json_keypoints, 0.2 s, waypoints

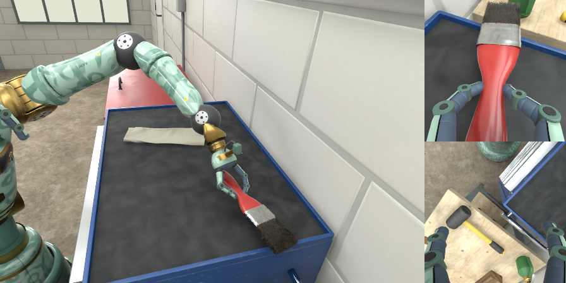R 383 -58 258, 0 0 -100, 0 100 0, 83, tips 0 -50 96, 0 49 97. L 571 255 49, 68 -33 -66, -43 -90 0, 14, tips 0 11 94, 0 -14 97. Camera 712 -141 425, -40 75 -52, 87 49 4
{"right": {"points": [383.3, -57.4, 377.9, 382.9, -109.4, 258.1, 383.0, -6.2, 257.8], "thumb": [0.0, -49.5, 96.4], "index": [0.0, 49.0, 96.9]}, "left": {"points": [489.6, 293.8, 127.2, 564.1, 239.4, 48.6, 578.6, 269.9, 48.5], "thumb": [0.0, 10.6, 94.3], "index": [0.0, -14.1, 96.5]}}

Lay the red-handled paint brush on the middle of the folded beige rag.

{"right": {"points": [383.5, -57.4, 377.9, 383.1, -109.2, 258.0, 383.2, -6.0, 257.8]}, "left": {"points": [449.1, 301.2, 134.9, 528.2, 260.0, 54.0, 535.3, 278.7, 53.9], "thumb": [0.0, -18.8, 70.7], "index": [0.0, 28.1, 49.5]}}
